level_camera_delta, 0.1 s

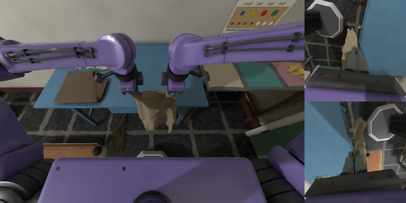R 71 385 263, -6 99 8, 0 8 -100, 8. L -70 384 263, 8 99 8, 0 -8 100, 4. Base. Head 0 60. Camera 1436, 0 87 50, 100 0 0

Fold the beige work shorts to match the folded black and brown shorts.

R500557498497501499496 L500559498497500499497 B500500500
